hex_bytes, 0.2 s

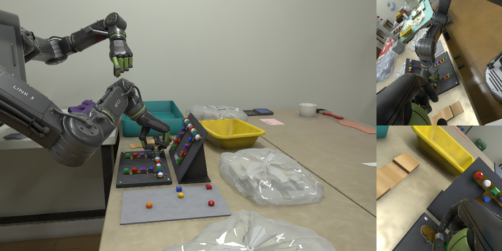R -102 317 960, -1 100 0, 95 1 32, 2, tips 18 33 106, 18 58 108, 7 43 69, -10 41 62, -21 40 56. L -258 101 1159, 0 100 0, -32 0 95, 17, tips 17 -25 106, 17 -70 108, 6 -44 74, -10 -40 66, -21 -39 59. Base. Camera 1098, 0 23 97, 100 0 0

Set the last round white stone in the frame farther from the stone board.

80080684F800800800FE5800800800800800800800800800800800800800800800800800800800800800D1A800800800800800800800800800800800800800800800800800800
